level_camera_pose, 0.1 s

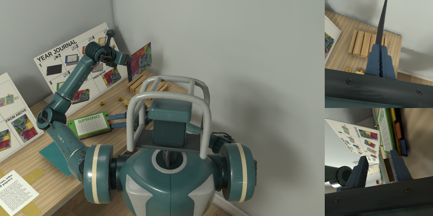R -213 1017 997, -99 16 -1, 16 99 6, 40. L -145 800 1159, 48 60 64, 82 -5 -57, 2. Base. Camera 1071, 0 68 73, 100 0 0
R447754499401516499516599506040 L464700540548560564582495443002 B500500500

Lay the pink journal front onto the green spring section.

R455751501400509499509599510034 L461696533554563555579483441000
